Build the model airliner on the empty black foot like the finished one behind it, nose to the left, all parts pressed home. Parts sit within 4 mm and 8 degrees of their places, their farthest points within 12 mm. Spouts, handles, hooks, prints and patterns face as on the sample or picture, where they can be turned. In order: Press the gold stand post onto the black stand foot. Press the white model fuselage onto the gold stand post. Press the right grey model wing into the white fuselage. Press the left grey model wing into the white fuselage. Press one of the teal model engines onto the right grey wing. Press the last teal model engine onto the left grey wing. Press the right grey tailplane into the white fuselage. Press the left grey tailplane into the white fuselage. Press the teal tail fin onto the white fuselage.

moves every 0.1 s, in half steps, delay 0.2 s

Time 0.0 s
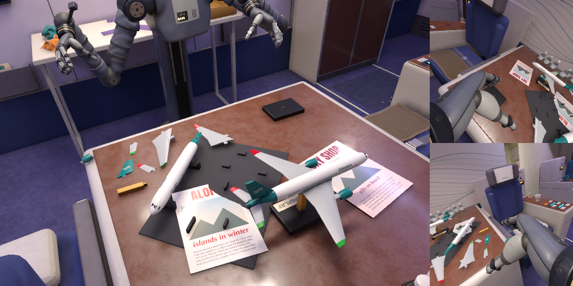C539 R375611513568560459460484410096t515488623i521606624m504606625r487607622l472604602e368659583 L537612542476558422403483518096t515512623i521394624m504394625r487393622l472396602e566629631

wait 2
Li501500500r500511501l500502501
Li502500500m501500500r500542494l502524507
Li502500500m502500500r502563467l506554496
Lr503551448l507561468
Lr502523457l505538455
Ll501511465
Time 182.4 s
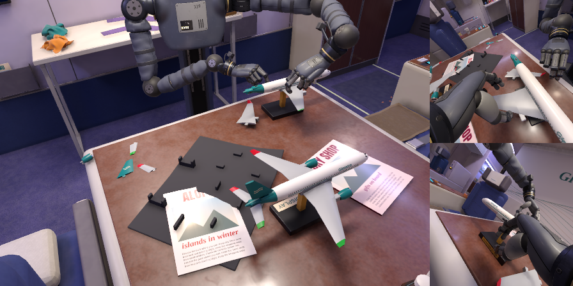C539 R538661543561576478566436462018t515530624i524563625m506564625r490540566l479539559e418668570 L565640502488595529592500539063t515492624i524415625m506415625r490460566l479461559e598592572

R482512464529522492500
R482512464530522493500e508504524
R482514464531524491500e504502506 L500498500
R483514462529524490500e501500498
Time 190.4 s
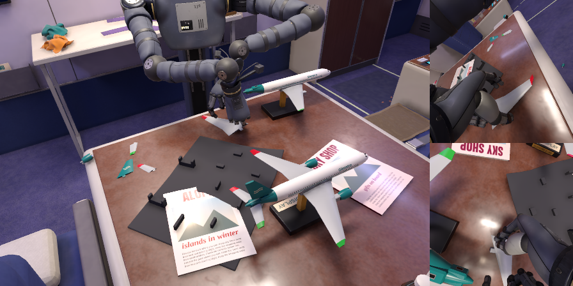C539 R515663491505579561525559423000t514541624i523549625m507550626r490541563l479540557e438624522 L496662504509600498574495567072t515497624i524410625m506410625r490460566l479461559e584598551

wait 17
R499508502
R497518501i501502500e493500496
R498524499e490500497
R498524499e493500496
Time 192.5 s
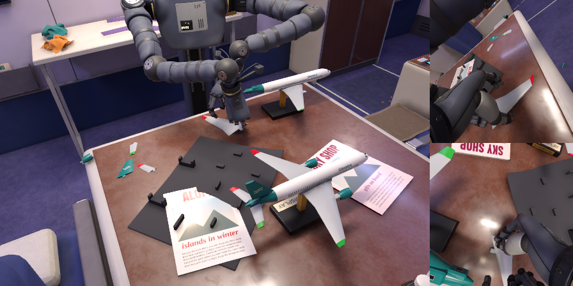C539 R515664491505579561525559423000t514541624i523549625m507550626r490541563l479540557e438625522 L497662504509600498574495567072t515497624i524410625m506410625r490460566l479461559e584598552

R499524502t500503499e494502499
R498522499e496500498
R500516500e496498498
R500512500e497496496
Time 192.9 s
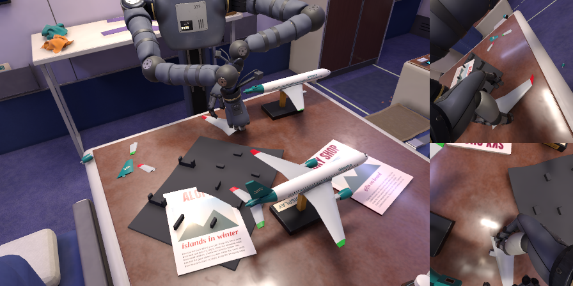C539 R514670491505579561525559423000t514541624i524548625m507550626r490541563l479540557e436625521 L496662504509600498574495567072t515497624i524410625m506410625r490460566l479461559e584598552

hold
hold
hold
hold
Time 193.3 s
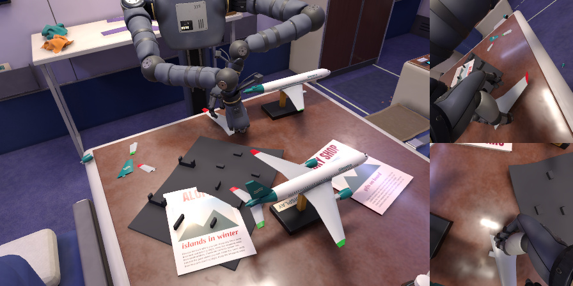C539 R514672491505579561525559423000t514541624i524548625m507550625r490541563l479540557e435624521 L497662504509600498574495567072t515497624i524410625m506410625r490460566l479461559e584598552

hold
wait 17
L500508500502500496500
L501516498502502492500
L503528495503504490500
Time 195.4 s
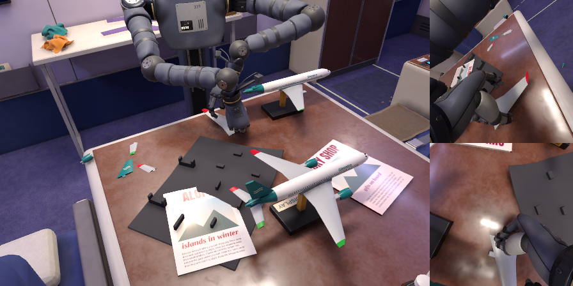C539 R514672491505579561525559423000t514541624i524548625m507550625r490541563l479540557e435624521 L496662504509600498574495567072t515497624i524410625m506410625r490460566l479461559e584598552

L502534492504506488500
L504534493504504491500
L503528495503502495500
L504526496
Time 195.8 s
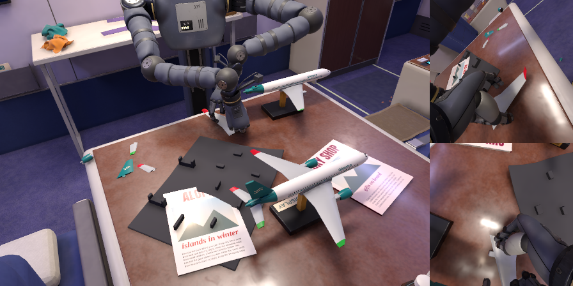C539 R514672491505579561525559423000t514541624i524548625m507550625r490541563l479540557e435624521 L497667503515599500575488565072t515497624i524410625m506410625r490460566l479461559e581599549

Ri500501500 L504522496
L504516496
L503512495
hold
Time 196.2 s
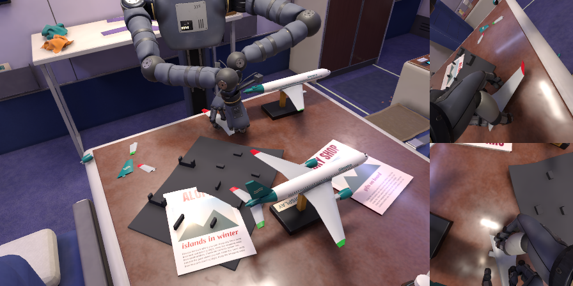C539 R514672491505579561525559423000t514541624i524548625m507550625r490541563l479540557e435624521 L498673502518598501575486564072t515497624i524410625m506410625r490460566l479461559e579602548

L502504501501500498500
Li499499500
Li499499500
hold
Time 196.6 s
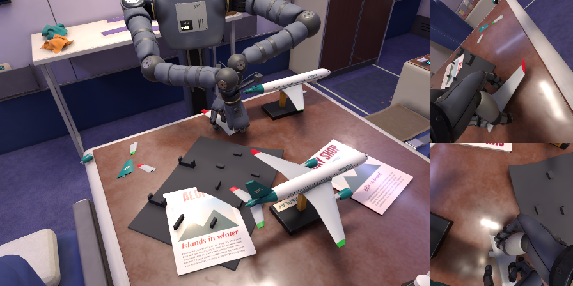C539 R514672491505579561525558423000t514540624i523548625m507550625r490541563l479540557e435624521 L498674502518598501576486564072t515497624i524411625m506410625r490460566l479461559e579602548

hold
Li499498501
hold
Ri501502500
hold
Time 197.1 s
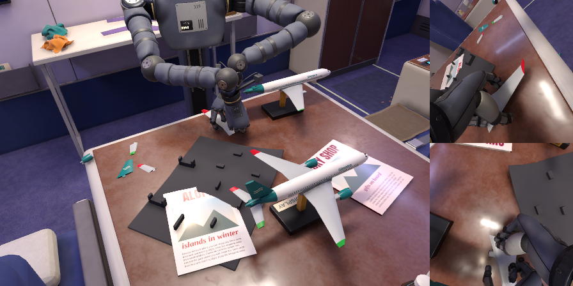C539 R514672491505579561525558423000t514540624i523548625m507550625r490541563l479540557e435624521 L498674502517598501576486564072t515497624i524411626m506410625r490460566l479461559e579602548

Li500498499
hold
Li500498499
Li500498500
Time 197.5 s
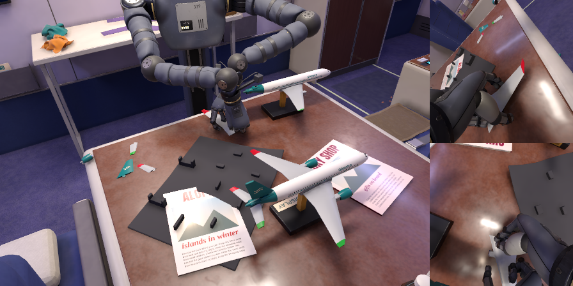C539 R514672491505579561525558423000t514541624i524548625m507550625r490541563l479540557e435624521 L498674502517598501576486564072t515497624i523410626m506410625r490460566l479461559e579602548

Li500498500
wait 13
R500504500 L501506498500500500500
R500506500e497494496 L503506499496500503500
L502506501496500503500
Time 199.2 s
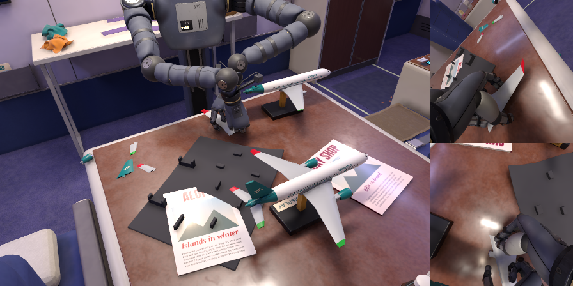C539 R514672491505579561525558423000t514541624i524548625m507550625r490541563l479540557e435624521 L499674502518598501576486564073t515497624i524410625m506410625r490460566l479461559e579602548

L502504501498500504500
L502504501
hold
hold
